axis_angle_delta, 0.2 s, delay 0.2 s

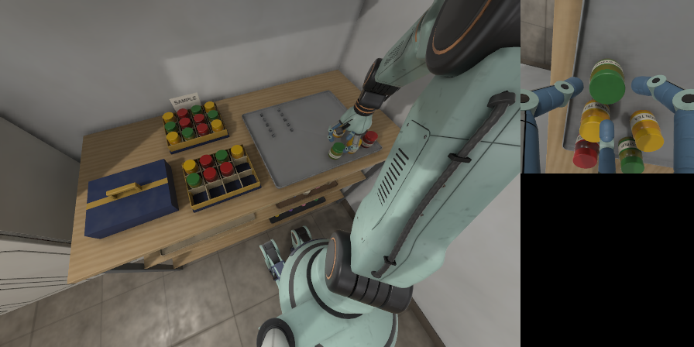R 306 -266 914, -1 1 -100, 96 -27 -1, 58, tips 0 -37 146, 32 18 147, -32 18 146. Base. Camera 36 185 1433, 44 -19 -88, -39 -92 0

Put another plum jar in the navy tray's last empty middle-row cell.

position: 0.0 0.0 -2.1; rotation: -0.99 -0.09 -0.08 0.2; gripper: 4.8; thumb: 0.0 0.5 0.0; index: -0.5 -0.2 0.0; middle: 0.4 -0.2 0.0
